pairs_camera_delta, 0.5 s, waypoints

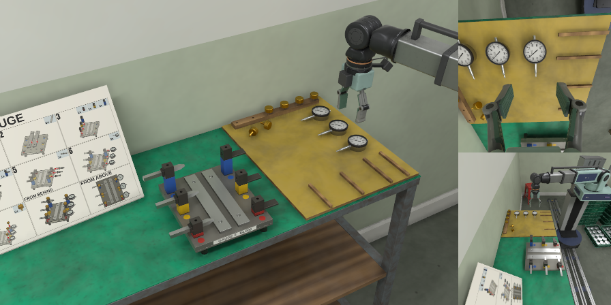R 329 -111 1442, 0 81 59, 46 53 -72, 68. Base. Camera 926, -3 -80 -60

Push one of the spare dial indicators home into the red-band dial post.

position x=+36 y=+48 z=+54 rotation rx=+0.8 ry=+0.8 rz=-1.4 | base forward=+0 left=+0 turn_left=+0.0
